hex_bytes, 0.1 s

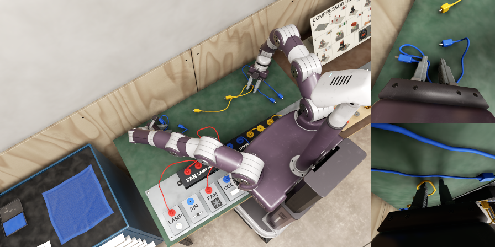R 178 1539 846, -31 82 -48, 85 1 -53, 30. L -276 1539 630, 53 74 41, 61 -1 -79, 30. Base. Camera 1554, -11 91 39, 99 12 0

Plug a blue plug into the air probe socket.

7C880A7AE800800800AEC82D8007A3800800800AEA800800800
